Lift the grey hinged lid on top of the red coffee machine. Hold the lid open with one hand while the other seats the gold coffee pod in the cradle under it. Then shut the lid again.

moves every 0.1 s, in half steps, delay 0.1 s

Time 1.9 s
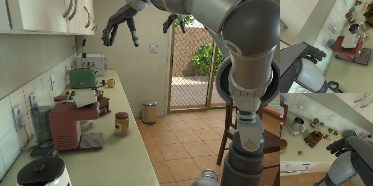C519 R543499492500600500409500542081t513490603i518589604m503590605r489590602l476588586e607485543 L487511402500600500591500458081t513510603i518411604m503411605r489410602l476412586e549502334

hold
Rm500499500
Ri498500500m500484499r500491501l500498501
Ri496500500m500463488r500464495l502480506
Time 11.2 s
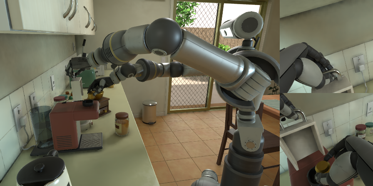C519 R443570453451561438421500562017t513519604i512560605m505538553r491535547l482535543e550550508 L428546449453579540588540524003t512468604i518451605m504454605r490449601l477456592e516506374

R488516485e494488477
R497520495e497498490
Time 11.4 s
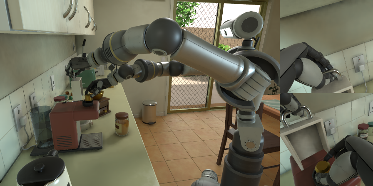C519 R442572451451561438421500562017t513519604i512560605m505538553r491535547l482535543e549548505 L428546449453579540588540524003t512468604i518451605m504454605r490449601l477456592e516506374

R500522500 Lt503490497i499508497
R502520501
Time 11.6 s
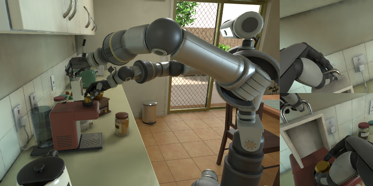C519 R442574451451561438421500562017t513519604i512560605m505538553r491535547l482535543e549548505 L428546449453579540588540524003t512468604i518451605m504454605r490449601l477456592e516506374

R502514499
hold
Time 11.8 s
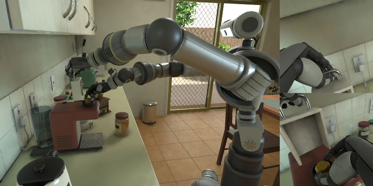C519 R442576451451561438421500562017t513519604i512560605m505538553r491535547l482535543e549549505 L428546449453579540588540524003t513468604i517452605m504454605r490449601l477456592e516506374

Rt500512497r500501500
hold
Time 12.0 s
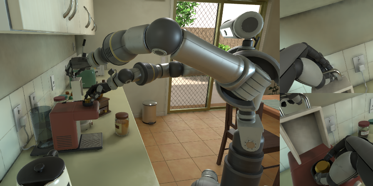C519 R442576451451561438421500562017t513519604i512560605m505538553r491535547l482535543e550550505 L428546449453579540588540524003t513468604i517451605m504454605r490449601l477456592e516506374

Rt500509498i502490498
Rt500503500i500497500
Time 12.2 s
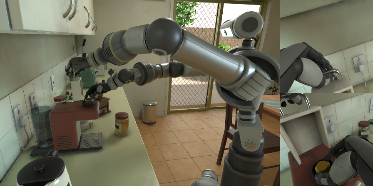C519 R442576451451561438421500562018t512519604i512560605m505538553r491536547l482535543e550550505 L428546449453579540588540524003t513468604i517451605m504454605r490449601l477456592e516506374

Rt501500500i500501500r500499500
Rt501500500
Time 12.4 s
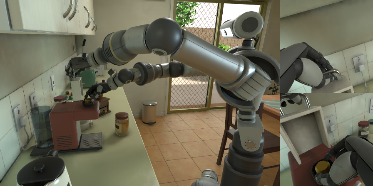C519 R442576451451561438421500562019t512518605i512561605m505538553r491536547l482535543e550550505 L428546449453579540588540524003t513468604i517451605m504454605r490449601l477456592e516506374

Rt501499500i500501500
Rt500499500
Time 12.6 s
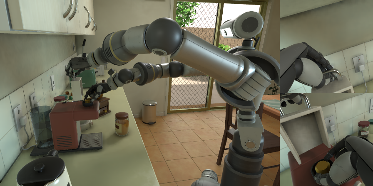C519 R442576451451561438421500562020t513517605i512562605m505538553r491535547l482535542e550550505 L428546449453579540588540524003t513468604i517451605m504454605r490449601l477456592e516506374

Rt500497500i500503500
Rt500495500i500504500m500499503r500500502l500499502
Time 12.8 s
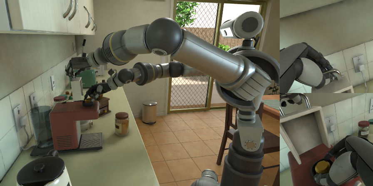C519 R442576451451561438421500562021t513517605i512563605m505538553r491535547l482535542e550550505 L428546449453579540588540524003t513468604i517451605m504454605r490449601l477456592e516506374

Rt500494500m500499506r500500503l500498505
Rm500499506r500499503l500499503
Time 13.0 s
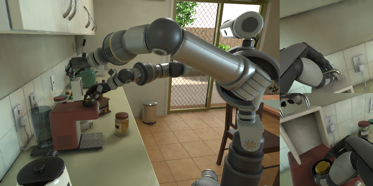C519 R442576451451561438421500562024t513515604i512566605m505537556r491535549l482534545e550550505 L428546449453579540588540524003t513468604i517451605m504454605r490449601l477456592e516506374

Rt500495500m500500505r500499505
Rt500499500m500500504l501500501
